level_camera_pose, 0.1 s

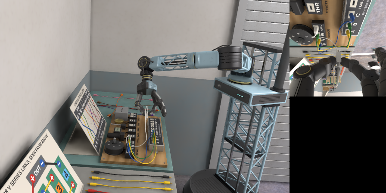R 59 572 1412, 6 83 -56, 100 -7 1, 5, tips 0 -14 175, 30 96 176, 0 15 177, -30 94 176. Base. Camera 1612, 3 32 95, 100 -8 0
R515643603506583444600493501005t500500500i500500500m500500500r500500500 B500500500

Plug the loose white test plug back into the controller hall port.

R516644605507582444600493503000t500521490m500468482r500500501
